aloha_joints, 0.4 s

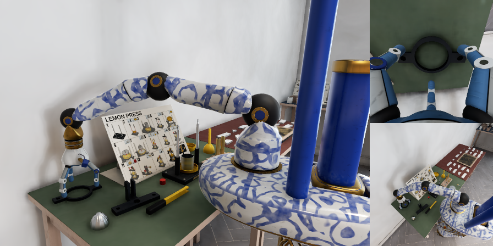R joints -4 74 29 49 -31 63 -9, 668 167 38, 0 0 -100, 80 60 0, 115, tips 0 -65 146, 57 33 147, -56 33 147. Torso joints 586. Base. Camera -20 778 493, 38 -89 -24, -92 -40 2
[-0.069, 1.294, 0.509, 0.847, -0.549, 1.102, -0.154, 0.81, 0.000, -0.065, 0.146, 0.057, 0.033, 0.147, -0.056, 0.033, 0.147, 0.586, 0.000, 0.000, 0.000]

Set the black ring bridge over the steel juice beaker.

[-0.076, 1.314, 0.498, 0.850, -0.558, 1.076, -0.153, 0.73, 0.000, -0.058, 0.146, 0.053, 0.031, 0.147, -0.052, 0.030, 0.147, 0.586, 0.000, 0.000, 0.000]
